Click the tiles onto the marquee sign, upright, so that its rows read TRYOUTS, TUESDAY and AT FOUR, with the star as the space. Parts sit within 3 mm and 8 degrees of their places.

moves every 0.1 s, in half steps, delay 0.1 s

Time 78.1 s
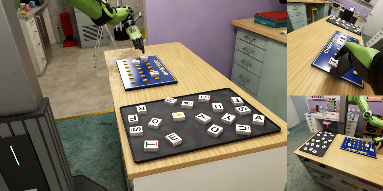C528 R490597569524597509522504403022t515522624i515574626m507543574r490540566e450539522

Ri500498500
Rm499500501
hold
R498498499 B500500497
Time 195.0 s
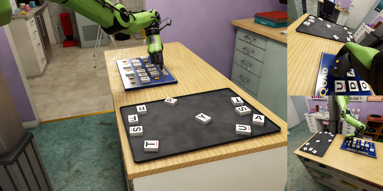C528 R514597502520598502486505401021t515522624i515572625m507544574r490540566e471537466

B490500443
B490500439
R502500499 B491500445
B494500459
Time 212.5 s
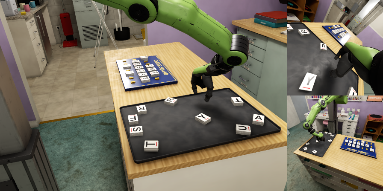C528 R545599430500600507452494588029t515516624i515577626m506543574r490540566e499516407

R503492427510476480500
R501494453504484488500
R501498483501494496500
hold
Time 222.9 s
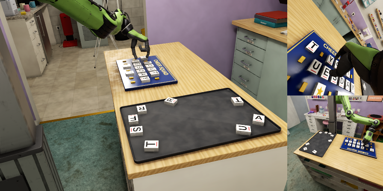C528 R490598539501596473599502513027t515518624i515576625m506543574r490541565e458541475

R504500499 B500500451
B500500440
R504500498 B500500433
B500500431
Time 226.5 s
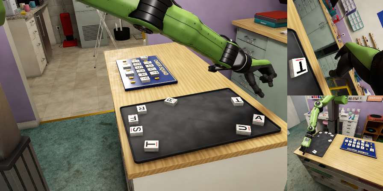C528 R599597428548585479571476566030t515516624i515577625m506543574r490541566e502521398

R484506441486470513500
R478504440487472516500
R471504440488472519500
R466500442489472521500
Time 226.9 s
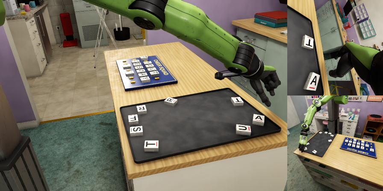C528 R595598413544588480554492584030t515516624i515577625m506543574r490541566e503516392

R466498448489476521500
R478496471493486512500
R491498490
R498500499499500502500
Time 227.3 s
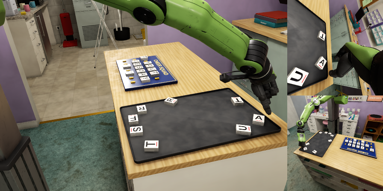C528 R589598405537591480542503591030t515516624i515577625m506543574r490541566e503514389

hold
R500500500500500500500
hold
hold
hold
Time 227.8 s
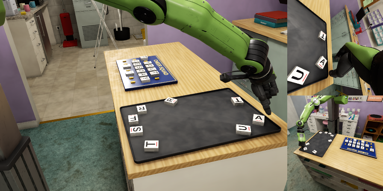C528 R589598404536591480542504591030t515516624i515577625m506543574r490541566e503513389

hold
R489514506499500502500
R477528512
R477534512498502499500
R483534508499502497500
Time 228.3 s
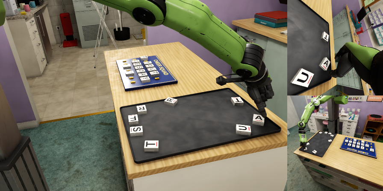C528 R587602406536591479542504591030t515516624i515577625m506543574r490541566e503514389

R489530504501502494500
R496528500501500492500t500505500i500496500
R500524500503500493500
R498520499502500494500t500505500i500496500
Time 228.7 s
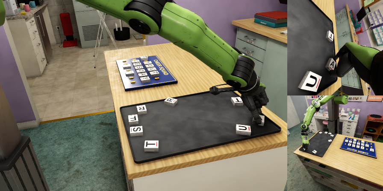C528 R585608407540589479543502590026t515518624i515576625m506543574r490541566e501519388

R497512501502500496500t500504500i500496500
Rt500504500i500496500
Rr500500499
R500500500t502509498i501491498m500500497r500500497
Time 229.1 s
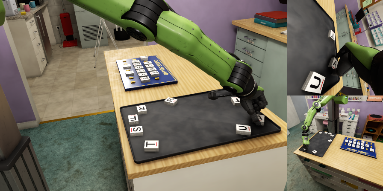C528 R585610407542589480543500590022t514521625i515573625m506543574r490541566e499523389

R500492500499500502500t502512497i502488497
R502482501498500506500t502514497i502486497m500500497r500500497
R502468501496500509500t501508499i501493499m500500497r500500497
R503462503496500509500t500506499i500495499m500500497
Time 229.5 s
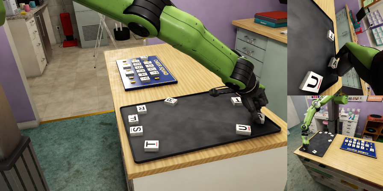C528 R585608407539590479543502590021t515522624i515572625m506544571r490541563e500520388

R519466528501508498500m500500497r500500497
R537476551505520483500m500500497
R542478564507524475500i501494499m500500497r500501497
R538476562507526475500t501507499i501493499m500500497
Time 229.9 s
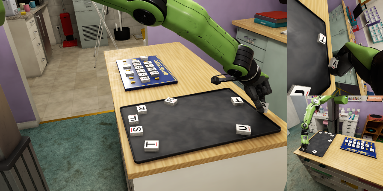C528 R592601415543587476553497585021t515522624i515573625m506544567r490541559e503515392

R529476560509526478500t501506499i501494499r500501498
R519480556511528481500m500501498r500501498
R508486553512530483500t500506499
R499492552511530485500
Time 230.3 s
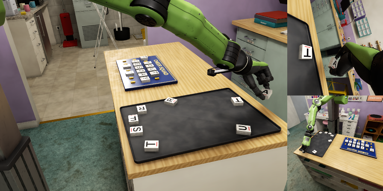C528 R596596427550582472568482571022t515522624i515573625m506544564r490542556e503517396

R491496551512530488500
R483496549512532492500
R472496549511534494500
R466496549511534496500
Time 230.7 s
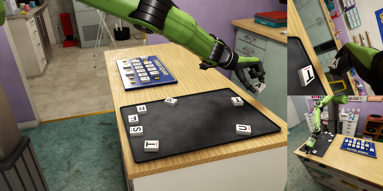C528 R593596437549581468580472554022t515522624i515573625m506545564r490542556e502521400

R460496548510534498500
R452498547511534500500
R443500547510534502500
R435500546508534506500
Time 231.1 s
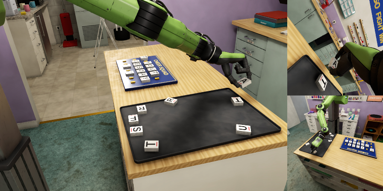C528 R584596447541583463590468529022t515522624i515573625m506545564r490542556e500528405

R426502546508534508500
R419502546506532511500
R416504544505530513500t500507499i500493499
R413504541503530514500t501509499i501491499m500500499
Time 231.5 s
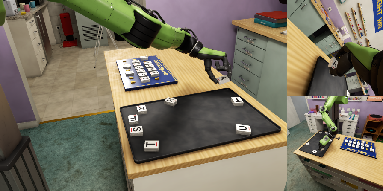C528 R567596457526588460596474505022t515522624i515573625m506545564r490542556e496534413

R408504537500528515500t501511498i501489498r500501500
R408504532499526517500t501512498i502488498
R407504530497524518500t501514497i502486497
R406504527497522518500t501516496i502484496
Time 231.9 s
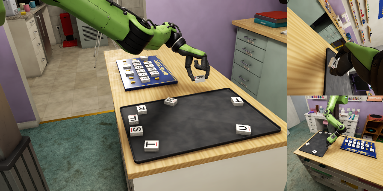C528 R546597465507590457598485485021t515522624i516572625m506545563r490543556e490540421

R405504524494520519500
R411502520492518518500t501517496i501483496
R444500513495510511500
R481500505498504504500
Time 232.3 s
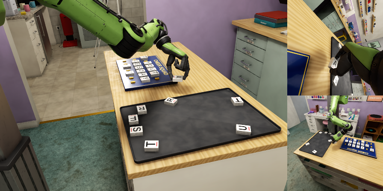C528 R527598469490588454596497472021t515522624i515572625m506545563r490543556e484546428

R500500500t501515497i502486497r500500499
Rt501509499i502491499
Rt500507499i501493499
Ri501492499r500500501
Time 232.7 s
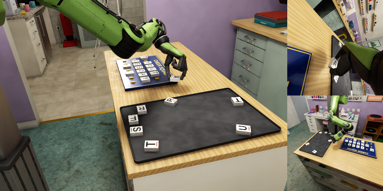C528 R526598469489588454596497471021t515522624i515572625m506545563r490543555e483546429

B501500504
B506500514
B512500529
R498500505 B519501544
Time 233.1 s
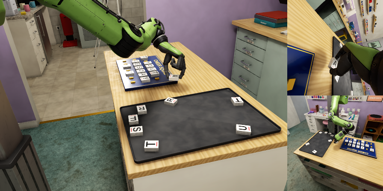C528 R524598474490588454596497474022t515522625i515572625m506545563r490543556e482546432

B524501556
B528502565
B530502570
R497498501 B531502573
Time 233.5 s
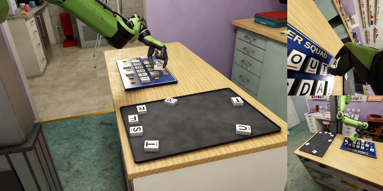C528 R507598509498588452600497491022t515522625i515572625m506545563r490543556e475546457

B530502571
B528502567
B525502558
R500498497500500500500 B521501548
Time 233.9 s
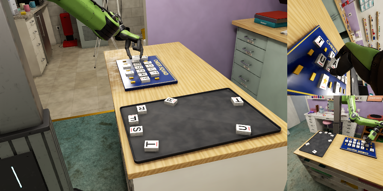C528 R479598545508588453599497512022t515522625i515572625m506545563r490543556e458546488

R502498496 B515501535
B509501520
R505500496
hold
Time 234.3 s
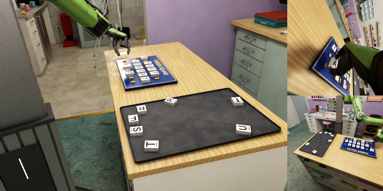C528 R465598559513588454598497521022t515522625i515572625m506545563r490543556e447546503

hold
hold
hold
hold
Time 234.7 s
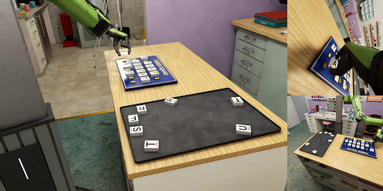C528 R466598558512588454598497521022t515522625i515572625m506545563r490543556e447546502

hold
hold
R497516500500500503500 B500500500
R494532502499500506500
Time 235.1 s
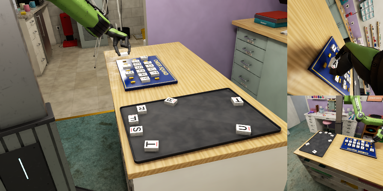C528 R465599558512588454598498521022t515522625i515572625m506545563r490543556e446546503

R497532502
R498524501502500503500
R500516500
R499512498t500506499i501494499
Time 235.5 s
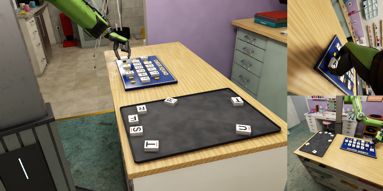C528 R465604559509588454598500521022t515522625i515572625m506545563r490543556e445547503

R500510500503500500500t500502500i500498500
R500510500t500499500i500501500
R500506500t500498500i500502500
R500504500t500497500i500503500
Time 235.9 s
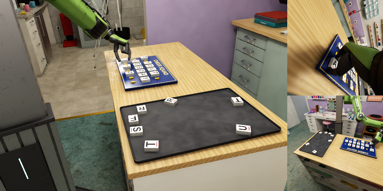C528 R465607559509589455598500521024t515520625i515574626m506545563r490543556e444548502

R500500500
R500496500t500498500i500501500m500500502r500499501
R500484500497500500500m500499506r500498505
R497476500496500498500r500497507
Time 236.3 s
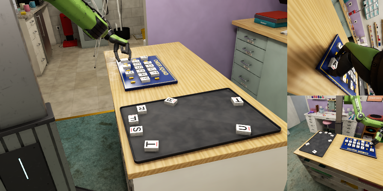C528 R465606559509589455598500521027t514518625i515576626m506544564r490543557e444548502

R487478500497502500500m500500506r500498506
R476486496498504501500m500500506r500499504
R468496495497506502500r500500503
R468504495497506505500
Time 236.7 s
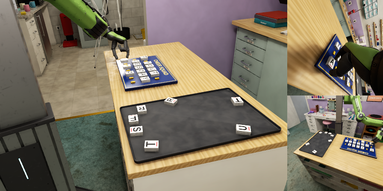C528 R461602558508588453598501519027t514518625i515576626m506544572r490540564e444548503

R478516497497504505500
R490526500497500505500
R497532500497498505500
R497540500
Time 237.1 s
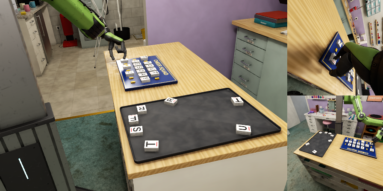C528 R458604558505587451598504517028t514518625i513577625m506544574r490540566e441548504

R496540501497500505500i502498501
R496536501497500505500
R498522501497500502500i503497501
R500502500500500500500
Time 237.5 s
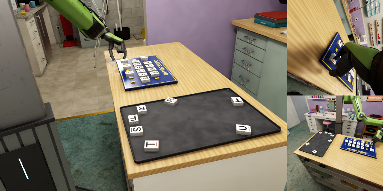C528 R458604558506588452598503518027t514518625i514577625m506544574r490540566e441548504

R497480500503494498500
R493462498508488494500
R493466498506490495500i499501500
hold
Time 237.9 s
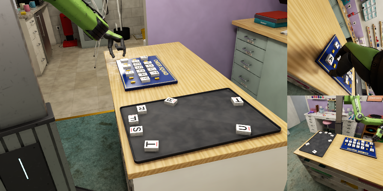C528 R458599557512589456597499523026t514518625i516574626m506544574r490540566e445549501

hold
hold
hold
R499500498500500500500 B501500499
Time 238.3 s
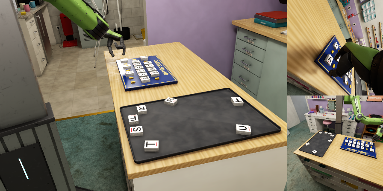C528 R458598557512589456597499524027t514518625i515575626m506544574r490540566e446549500

B506500493
B516500481
B527499466
R499502506 B538498452
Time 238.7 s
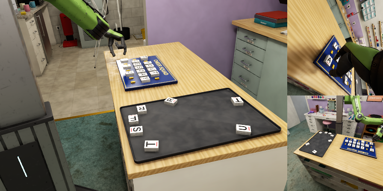C528 R460598558510589456598499521027t514518625i515575626m506544574r490540566e446549501

R501502504 B547497443
B555497436
B560496429
R501502501 B564495424
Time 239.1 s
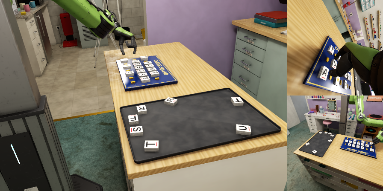C528 R474598561503589455600499504027t514518625i515575626m506544574r490540566e450549507

B565495423
B563495427
B560496430
B555496437
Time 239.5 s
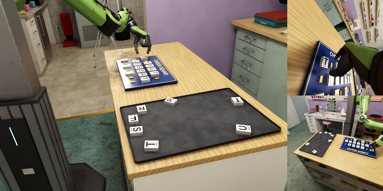C528 R494598560492589455598499481027t514518625i515575626m506544574r490540566e458549513

R499498497 B547497445
B538498456
B528498469
B517499481
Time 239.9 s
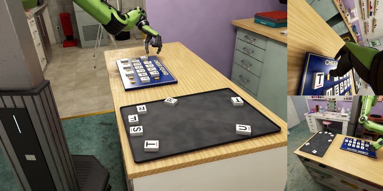C528 R507598558485589457594499466027t514518625i515575626m506544574r490540566e464549517

R497498497 B506499493
R496498499 B500499494
B498499484
B498499471
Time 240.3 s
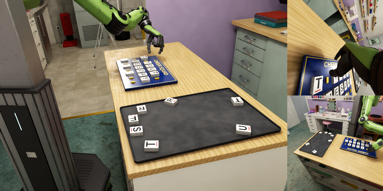C528 R508598557484589457593499463027t514518625i515575626m506544574r490540566e465549518

R502500499 B499499460
B499499451
R500500498 B498499444
B498499437
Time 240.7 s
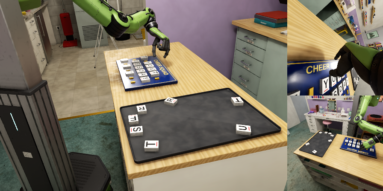C528 R515598538479589459588499452027t514518625i515575626m506544574r490540566e467549506

B498499431
R500500498 B497499426
B497499422
B497499419
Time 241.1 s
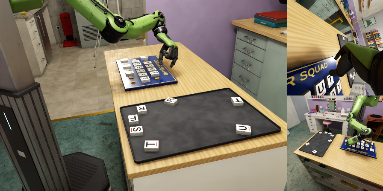C528 R520598504471589465576499435027t514518625i515575626m506544574r490540566e467549484

B497499418
B496499419
B496499420
B497499422
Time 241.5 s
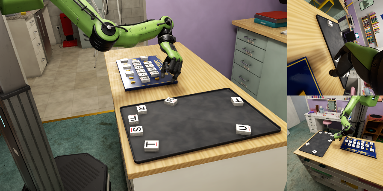C528 R517598465463589473558499418027t514518625i515575626m506544574r490540566e461549459

B497499426
B497499433
B497499440
B497499448
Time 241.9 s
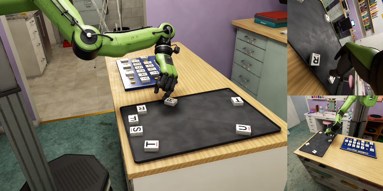C528 R507598433458589481539499408027t514518625i515575626m506544574r490540566e450549438

B498499457
R499498503 B498499466
B498499477
B499499488
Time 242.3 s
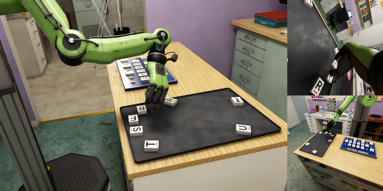C528 R498598415456589486528499404027t514518625i515575626m506544574r490540566e442549426

hold
R501500502
R501500502
hold
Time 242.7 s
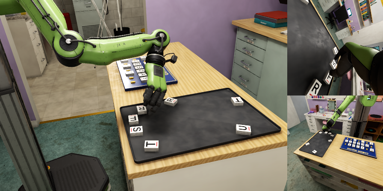C528 R497598414456589487527499404027t514518625i515575626m506544574r490540566e440549424

hold
hold
hold
R497500490493502488500t501498500i500502500 B500500500
